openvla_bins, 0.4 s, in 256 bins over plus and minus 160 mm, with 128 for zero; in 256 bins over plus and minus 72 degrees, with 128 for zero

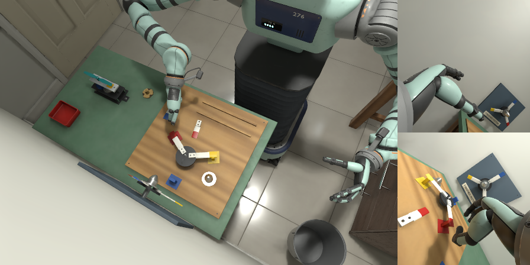R -81 -45 881, -9 63 77, -11 76 -64, 16, tips 14 19 90, 14 59 91, 5 36 62. L 336 115 660, -100 -1 0, 1 -87 48, 81, tips 13 10 103, 18 -89 104, 3 -89 105. Base. Camera 867, -11 -37 -92

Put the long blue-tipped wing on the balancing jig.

124 95 146 134 100 84 51 128 128 128 128 128 128 128 128 128 128 128 128 128 128 128 255 128 128 128 128 128 128 128 128 128 128 128 128
